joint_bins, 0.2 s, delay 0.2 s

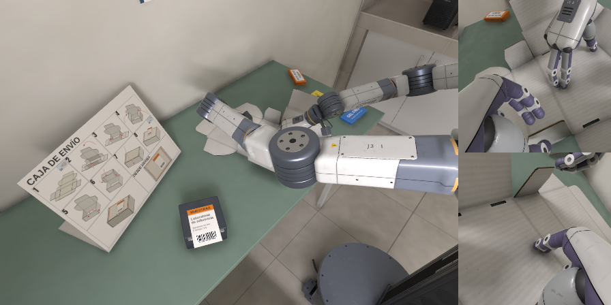R joints 49 15 -78 81 32 -49 31, 553 67 14, 4 2 -100, 76 65 4, 96, tips 14 -14 122, 24 104 125, 7 110 125, -10 40 66, -21 39 59. L joints 69 31 -79 41 119 -74 -69, 627 225 97, -23 -7 -97, -27 96 0, 26, tips 15 -26 124, 24 -67 125, 6 -68 125, -10 -40 66, -21 -39 59. Torso joints 813. Base. Camera 185 711 764, 49 -45 -75, -68 -73 0

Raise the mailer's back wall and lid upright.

128 128 128 128 128 128 128 249 128 129 129 128 128 128 128 126 128 128 128 128 128 128 128 124 121 130 114 127 128 119 70 128 128 128 128 128 128 128 128 128 128 128 128 128 128 128 128 128 128 128
